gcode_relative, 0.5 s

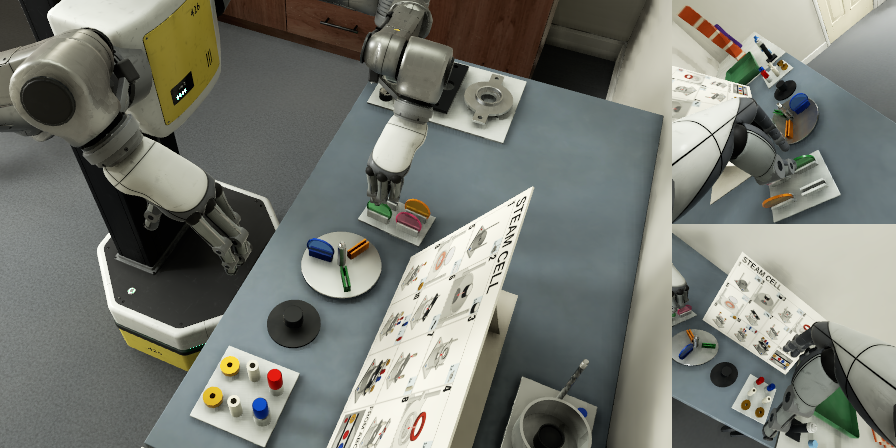R 461 -475 307, 0 0 -100, 100 0 0, 104, tips 9 -10 133, 25 112 135, 7 113 135, -11 113 131. L 590 -136 81, 0 0 -100, 4 100 0, 5, tips 16 -35 134, 17 -66 135, 7 -47 80, -11 -44 71. Camera 795 -841 933, -23 57 -79, 92 40 1

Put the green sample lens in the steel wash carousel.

T1 G91 G1 X-0.2 Y-0.2 Z0.0
T2 G91 G1 X-1.2 Y1.1 Z-28.0 A0.0 B0.0 C-2.8 S4.9
